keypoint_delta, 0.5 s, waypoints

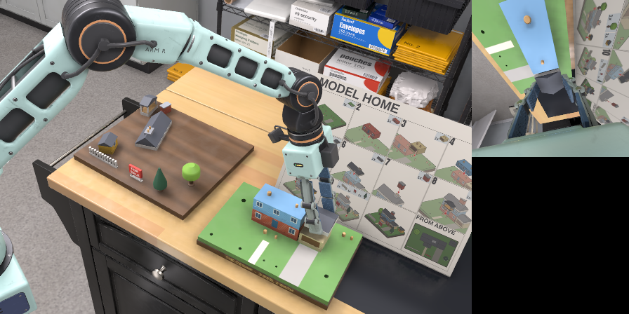R 217 755 692, 29 94 -17, 50 0 86, 57. Base. Camera 865, 4 66 75, 100 -6 0

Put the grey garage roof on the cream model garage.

R498512501506500509496500492
